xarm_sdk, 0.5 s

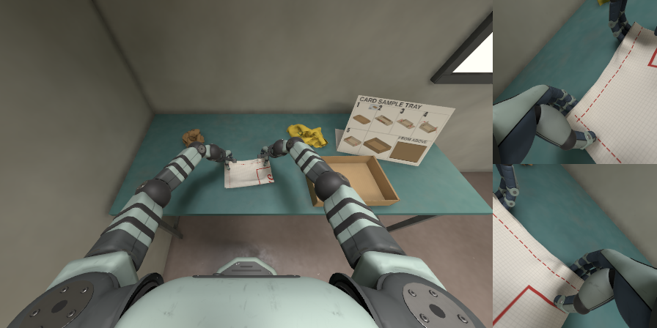R 648 -92 834, -15 15 -98, 98 15 -12, 45, tips 12 10 104, 18 69 105, 4 68 105, -10 68 102. L 626 87 831, -15 -16 -98, -98 14 13, 45, tips 13 -11 104, 18 -68 106, 3 -69 105, -11 -68 102. Base. Head 0 55. Camera 129 0 1548, 57 0 -82, 0 -100 0
right.set_servo_cartesian([648.0, -91.5, 834.0, -172.8, -10.0, 97.5])
right.set_gripper_position(480)
right.move_thumb(12.5, 10.4, 104.2)
right.move_index(18.0, 68.6, 104.9)
right.move_middle(3.6, 68.4, 105.4)
right.move_ring(-10.5, 68.3, 102.1)
left.set_servo_cartesian([625.9, 86.8, 831.0, 172.5, -10.0, -96.8])
left.set_gripper_position(476)
left.move_thumb(12.6, -10.6, 104.2)
left.move_index(17.8, -68.1, 105.5)
left.move_middle(3.1, -68.5, 105.3)
left.move_ring(-10.6, -68.1, 102.3)
base.move(0.0, 0.0, 0.0)
head.move(0.0, 54.9)

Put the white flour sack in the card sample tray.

right.set_servo_cartesian([648.6, -99.8, 842.5, -172.7, -10.0, 97.5])
right.set_gripper_position(481)
right.move_thumb(12.7, 9.8, 104.1)
right.move_index(18.0, 68.5, 104.9)
right.move_middle(3.0, 68.8, 104.6)
right.move_ring(-10.6, 68.2, 102.3)
left.set_servo_cartesian([625.7, 94.9, 839.1, 172.5, -10.0, -96.8])
left.set_gripper_position(475)
left.move_thumb(12.8, -9.9, 104.3)
left.move_index(17.9, -68.6, 105.4)
left.move_middle(2.8, -69.4, 105.3)
left.move_ring(-10.6, -68.2, 102.3)
